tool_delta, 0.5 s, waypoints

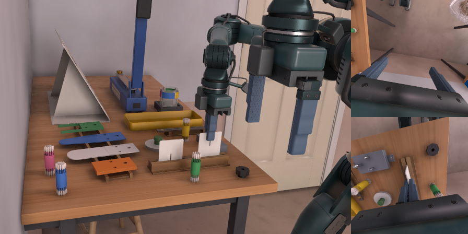R 113 353 912, 0 100 1, 36 1 -93, 1. L 148 172 487, 0 100 0, 27 0 -96, 110. Base. Camera 438, 2 32 95, 100 -6 0

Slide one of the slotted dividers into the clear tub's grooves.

R512441429500500528499 L500500500 B500500500
